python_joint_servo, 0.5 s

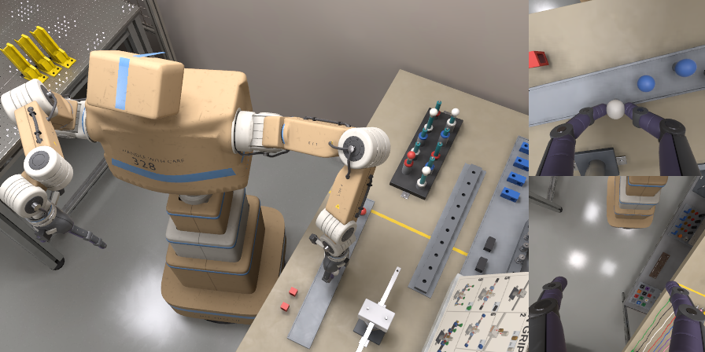R joints 157 -11 -146 67 -65 85 60, 388 -131 1257, 0 0 -100, 0 100 0, 126, tips 0 -74 146, 0 74 147. L joints -28 124 -8 120 -40 7 101, 268 485 904, 1 0 -100, -87 50 0, 18, tips 0 16 145, 0 -19 146. Torso joints 517. Base. Camera 779 477 2365, -48 -14 -87, -14 99 -8
right.servo_j([2.746, -0.184, -2.548, 1.169, -1.138, 1.476, 1.048])
right.gripper.move(0.126)
right.move_thumb(0.000, -0.074, 0.146)
right.move_index(0.000, 0.074, 0.147)
left.servo_j([-0.496, 2.172, -0.136, 2.095, -0.705, 0.125, 1.759])
left.gripper.move(0.018)
left.move_thumb(0.000, 0.016, 0.145)
left.move_index(0.000, -0.019, 0.146)
torso.move(0.517)
base.move(0.000, 0.000, 0.000)

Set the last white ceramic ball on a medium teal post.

right.servo_j([2.742, -0.182, -2.546, 1.169, -1.138, 1.471, 1.048])
left.servo_j([0.080, 2.266, -0.819, 2.234, -0.616, 0.181, 1.381])
left.gripper.move(0.003)
left.move_thumb(0.000, -0.004, 0.136)
left.move_index(0.000, 0.011, 0.131)
